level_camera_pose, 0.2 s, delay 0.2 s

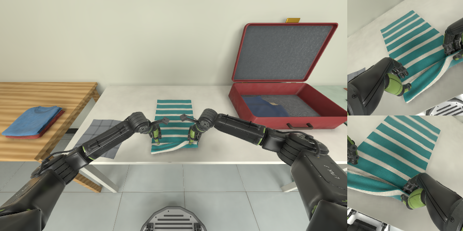R 91 595 367, -21 89 -41, 1 42 91, 3, tips 16 41 121, 20 60 124, 4 59 124, -13 58 122, -28 60 109. L -81 569 368, 20 95 -24, -1 -24 -97, 23, tips 14 -28 125, 21 -66 125, 4 -66 125, -12 -66 121, -27 -68 109. Base. Head 0 46. Camera 625, 0 72 69, 100 0 0
R523649342479589459501542591003t500500500i500500500m500500500r500500500l500500500 L480642342520595476499476403023t500500500i500500500m500500500r500500500l500500500 B500500500 E500500

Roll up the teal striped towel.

R523649342480588457500544590000t504526487i500483494m501491497r500497500l501497500 L480641338520598496499496400032t500505500i500494500m500494500r500495500l500495500
